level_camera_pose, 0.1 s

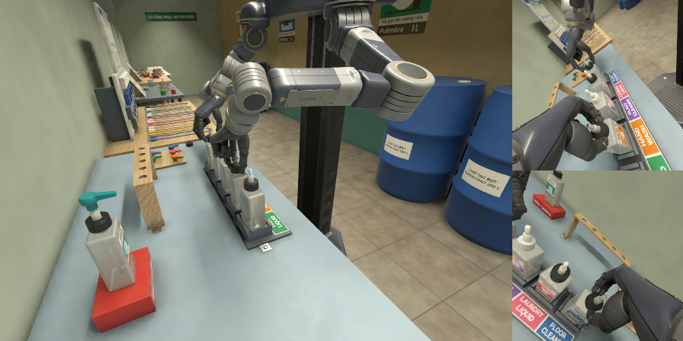R -172 274 798, 1 100 0, -85 0 -53, 31, tips 15 23 124, 24 70 125, 6 69 125, -10 43 56, -22 42 51. L -62 275 554, 0 100 0, 56 0 -83, 25, tips 16 -28 124, 24 -68 125, 6 -68 125, -10 -40 61, -21 -39 55. Base. Camera 1222, -2 46 89, 100 5 0
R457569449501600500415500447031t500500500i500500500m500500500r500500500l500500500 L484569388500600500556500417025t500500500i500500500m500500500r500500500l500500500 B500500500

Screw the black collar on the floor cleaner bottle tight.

R457569449501600500438501421038t500496500i500504500m500505500r500499501l501499500 L484569389500600500531500405010t500479493i499512497m500510497r500500497l500500499
